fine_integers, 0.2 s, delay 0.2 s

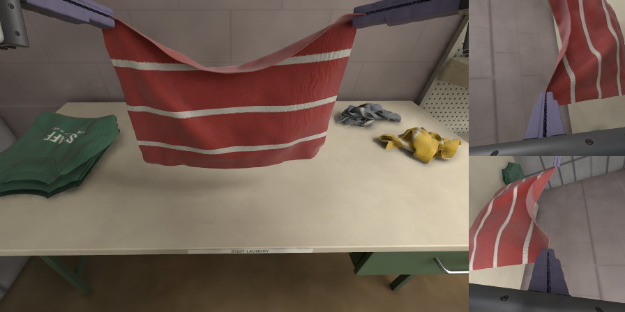R 553 -194 1275, 63 71 -30, 43 0 90, 2. L 545 196 1275, 85 -33 -41, -43 -1 -90, 2. Base. Head 0 40. Camera 155 0 1334, 77 0 -64, 0 -100 0
55263,-19427,127471,11873,20455,16937,193,54535,19637,127521,-14247,17507,-12731,191,0,0,0,1,6983

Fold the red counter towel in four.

52647,-20396,121315,12505,20877,16807,354,51862,20486,122024,-14816,18034,-12397,389,15,-14,-1,1,6966
